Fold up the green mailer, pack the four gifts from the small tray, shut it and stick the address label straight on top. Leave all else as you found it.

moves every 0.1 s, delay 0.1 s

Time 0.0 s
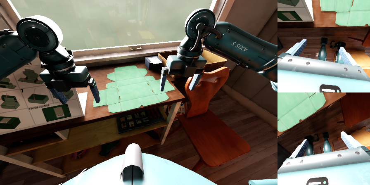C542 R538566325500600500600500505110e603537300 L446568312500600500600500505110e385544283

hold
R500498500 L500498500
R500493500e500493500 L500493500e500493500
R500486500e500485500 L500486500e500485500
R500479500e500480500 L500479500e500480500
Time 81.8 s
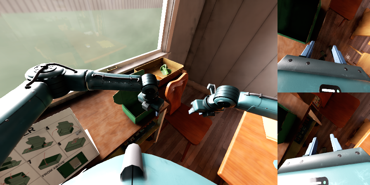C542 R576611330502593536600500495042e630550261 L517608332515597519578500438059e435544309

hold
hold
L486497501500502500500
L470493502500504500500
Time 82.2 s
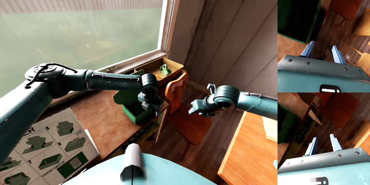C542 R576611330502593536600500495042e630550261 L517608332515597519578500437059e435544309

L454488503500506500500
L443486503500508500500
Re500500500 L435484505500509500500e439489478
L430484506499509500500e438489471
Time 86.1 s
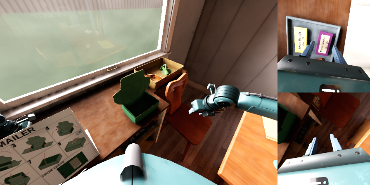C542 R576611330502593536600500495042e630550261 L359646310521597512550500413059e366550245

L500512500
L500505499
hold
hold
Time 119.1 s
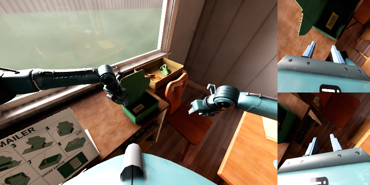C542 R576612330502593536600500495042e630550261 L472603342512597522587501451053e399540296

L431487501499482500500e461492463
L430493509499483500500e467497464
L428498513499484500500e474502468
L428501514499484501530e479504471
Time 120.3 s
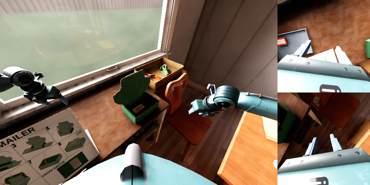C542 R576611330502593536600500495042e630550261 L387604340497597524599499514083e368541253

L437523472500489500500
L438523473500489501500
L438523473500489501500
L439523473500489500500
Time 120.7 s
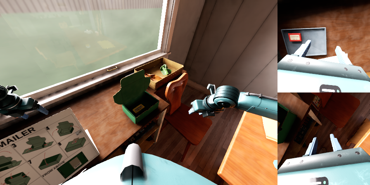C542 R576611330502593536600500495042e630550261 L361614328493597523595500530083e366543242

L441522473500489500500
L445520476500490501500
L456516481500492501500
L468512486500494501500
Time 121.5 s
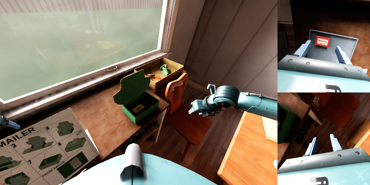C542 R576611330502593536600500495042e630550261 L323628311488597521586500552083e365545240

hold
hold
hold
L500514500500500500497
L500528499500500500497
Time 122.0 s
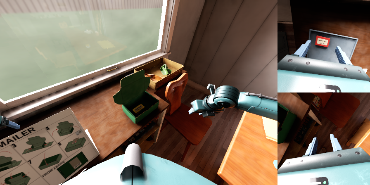C542 R576611330502593536600500495042e630550261 L323628311488597521586500552083e365545240

L500535498
L500533498
L500529499
L500525499
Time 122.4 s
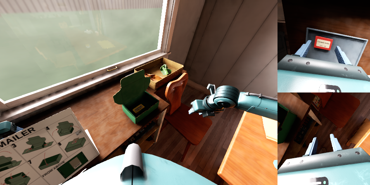C542 R576611330502593536600500495042e630550261 L323642311488597521586500552080e367549246

L500523500
L500520500
L500512500
hold
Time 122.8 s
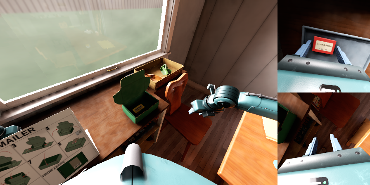C542 R576611330502593536600500495042e630550261 L324651311488597521586500552080e369555250

L500501500
hold
L500500500500500500496
hold
L500499500500500500496
L500499500500500500496
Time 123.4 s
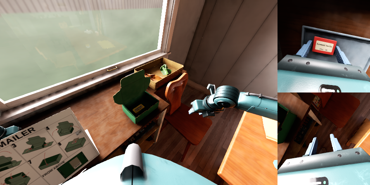C542 R576612330502593536600500495042e630550261 L323652311488597521586500552076e369556251

hold
L500500501500500500496
hold
L500500500500500500496
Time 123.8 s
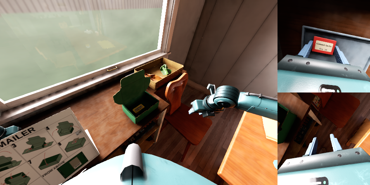C542 R576611330502593536600500495042e630550261 L323651311488597521586500552070e369555251

hold
L500500500500500500496
L500500500
L500500500500500500505
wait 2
L500486500
L500470501
L504454503
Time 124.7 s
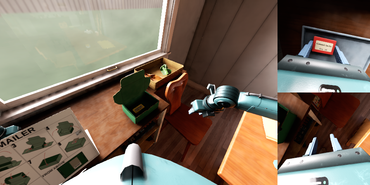C542 R576612330502593536600500495042e630550261 L324650311488597521586500552069e368554250

L512448507
L530453516
L548464526500499500500
L558472532
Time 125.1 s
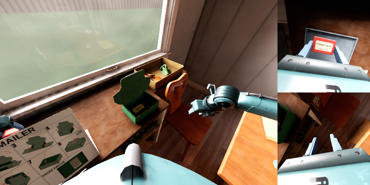C542 R576611330502593536600500495042e630550261 L329630314487597521586500552069e366546241

L561474533500498499500
L561475533e502497519
L561475533500499499500e504496526
L561475533500499500500e506495531
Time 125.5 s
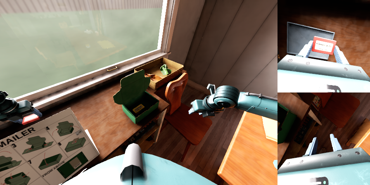C542 R576612330502593536600500495042e630550261 L354618328487597520584500554069e366544244

L561475533500498500500e509496534
L561475532
L562476530500499499500
L564478525500499499500
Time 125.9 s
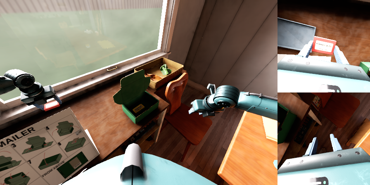C542 R576611330502593536600500495042e630550261 L380607342486597520583500556069e370542259

L567480519500498500500
L570483511e523493536
L571487503500499500500e523494534
L572492493500499499500e523496530
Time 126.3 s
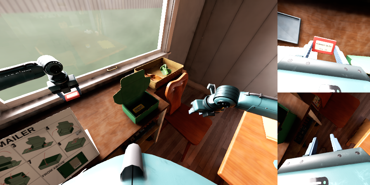C542 R576611330502593536600500495042e630550261 L409598350485597520582501558069e378540275

L571497486500498499500e524498528
L569500480e526498527
L569502478499498499500e530499528
L570505481e538502531
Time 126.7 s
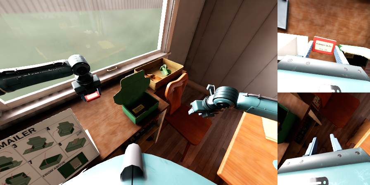C542 R576612330502593536600500495042e630550261 L435597347485597520580500559069e389540288

L569511489500498500500e546507533
L567520502500498500500e555512532
L563528516500498499500e560517528
L554536529500498499500e559519521
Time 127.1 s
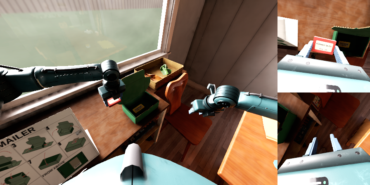C542 R576611330502593536600500495042e630550261 L468601341484597519579501562069e408542302

L546541538501498500500
L539540541501498500500
L534537540
L526529533501499499500
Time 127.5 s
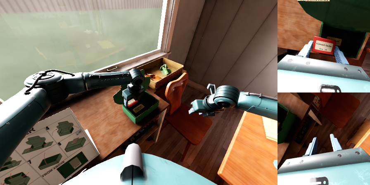C542 R576611330502593536600500495042e630550261 L489617355484597517576501565069e434551308

L517521524
L508511514
L501504506502500500500
hold
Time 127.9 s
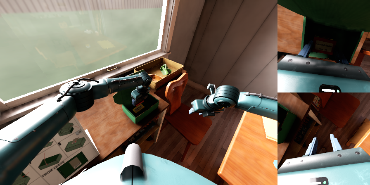C542 R576611330502593536600500495042e630550261 L498627365484597517575501566069e451557307

hold
hold
hold
hold
L500514501
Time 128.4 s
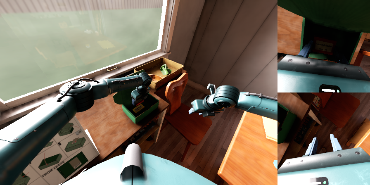C542 R576611330502593536600500495042e630550261 L498627365484597519575500566069e451557307

L500528501
L501534500
L500529500
L500524500
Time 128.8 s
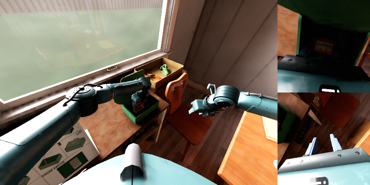C542 R576611330502593536600500495042e630550261 L498636366484597518575500566069e454562305

L500519500
L500512500
L500504500
hold
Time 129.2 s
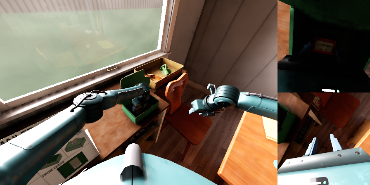C542 R576611330502593536600500495042e630550261 L498644366484597518575500566069e458566303

hold
L500500500500500500500
hold
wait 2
L500501500500500500511
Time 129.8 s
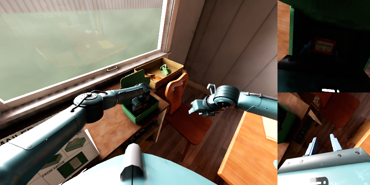C542 R576611330502593536600500495042e630550261 L498644366484597518575500566069e458566303

hold
hold
L500500500
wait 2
L500488500
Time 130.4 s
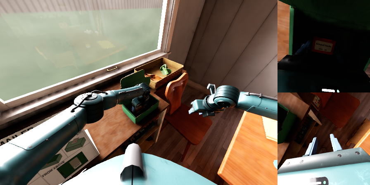C542 R576611330502593536600500495042e630550261 L498644366484597518575500566080e458567303

L499474500500500499480
L498460498500501499500
L497453492499504499500
L494458479498511498500e458477508
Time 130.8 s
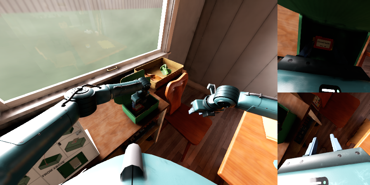C542 R576611330502593536600500495042e630550261 L497631365485597519576500565063e452562306

L490468466497517497500e451480505
L487473456496522496500
L485473449495526496500
L485474446495528496500
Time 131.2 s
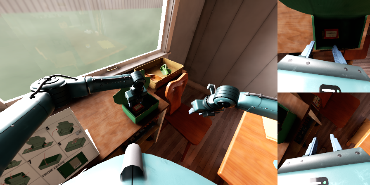C542 R576611330502593536600500495042e630550261 L493617350495598518591497542060e432553308

L486475447495527495500
L487479454496523496500e465489489
L490483464496518497500
L494490477497512498500
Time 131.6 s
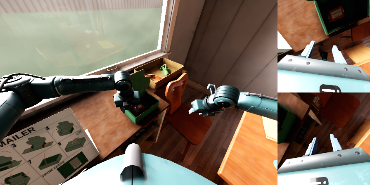C542 R576611330502593536600500495042e630550261 L488607330506599513599493507060e413549303

L498496490
hold
hold
hold
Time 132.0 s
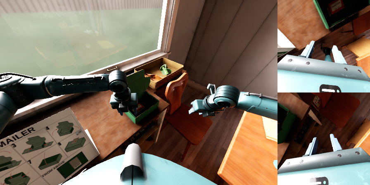C542 R576611330502593536600500495042e630550261 L487605325509599511600491500060e409548301

B500499502
B501495506
B503490513
B504485521
B506480528
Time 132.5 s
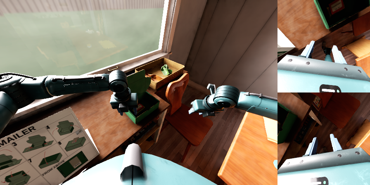C542 R576611330502593536600500495042e631550261 L487605326509599511600491500060e409548302

B507476533
B508472538
B509469543
B510466547
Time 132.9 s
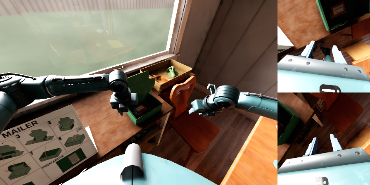C542 R576611330502593536600500495042e631550264 L487605325509599511600491500060e410548301

B511464550
B512464551
B512464551
B511463551
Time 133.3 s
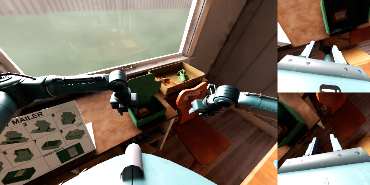C542 R576611330502593536600500495042e630550261 L487605325509599511600491500060e409548302

B511464550
L500500500 B510466548
B510469544
B508472539
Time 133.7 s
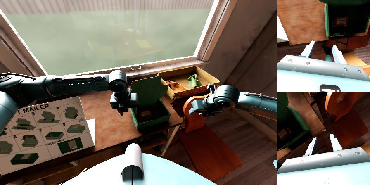C542 R576611330502593536600500495042e630550261 L486605325509599511600491500060e409548302

B507476533
B506480528
B505485522
B503489515
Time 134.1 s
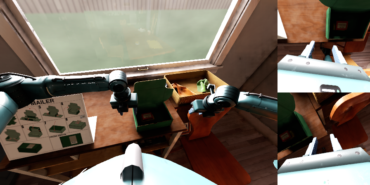C542 R576611330502593536600500495042e630550261 L486605326509599511600491500060e409548302

B501495507
hold
hold
hold
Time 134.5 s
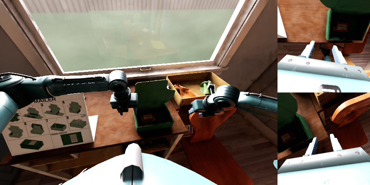C542 R576611330502593536600500495042e630550261 L486605326509599511600491500060e409548301

L500500500
hold
hold
R496498505497493500500 L499499503499506500482
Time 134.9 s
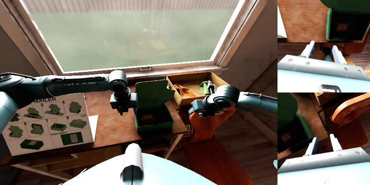C542 R576611330502593536600500495042e630550261 L486605325509599511600491500060e409548301

R492496510494484500500 L498499507498512499500
R489494514491476499500 L497498511497518499500
R486492517488471499500 L497497512496523498500
R485491519487468499500 L496497513495527498500
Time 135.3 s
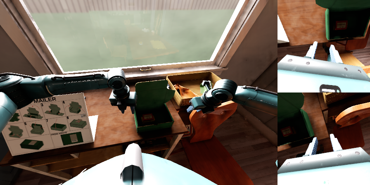C542 R573610333496596528599500516042e628551266 L486605328511599506598490485042e408548301

R485491519487466499500 L495497515496529498500
R485491519487466499500 L494497517499529498500
R486490519488466500500 L493498518502528497500
R488491521491466501500 L492500520508527496500
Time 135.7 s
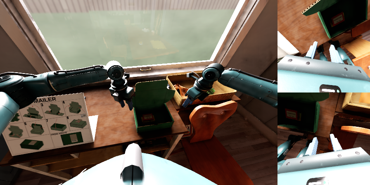C542 R567606341489599505580506560042e620553281 L484603334515599496584485447042e409548302

R490493523496465503500 L491500522514525494500
R494496526505467508500e487498515 L491501522517523493500e481502489
R498499528512470513500 L491501521519521492500e478503487
R502501529517473516500 L492500521519520491500e477506485
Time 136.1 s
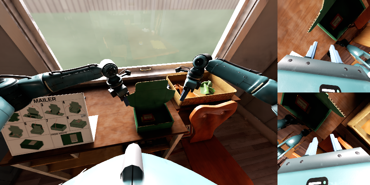C542 R563603351484598493541513590042e611553292 L480603343522597506558491419042e405550299

R502502529519474517500 L492500521519520491500
R502502528519475517500 L492500520518519492500
R502501525518477516500 L493499518517517492500
R502501520515481513500 L494500514514514494500
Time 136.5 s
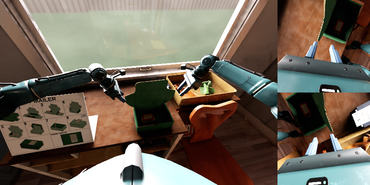C542 R563603364460591506502494600042e611556291 L476603352538590523531510406042e396553293

R501500515511486510500 L496500510510511496500
R500500508506492506500 L498499506505506497500
hold
hold
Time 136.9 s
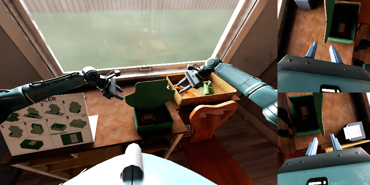C542 R564603370444582510483477596042e609560292 L474603357549583529517523404042e393556290

hold
hold
hold
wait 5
R494507501498500500500 L505508501498500500500
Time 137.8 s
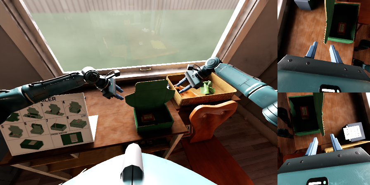C542 R564603370444582510483477596042e609560292 L474603357549582529517523404042e393556289

R488515502495500499500 L510517502496500500500
R486521501494500499500 L513521503494500499500
R487520499494500499472 L512520503494500499473
R490516495493500499500 L510516498493500499500
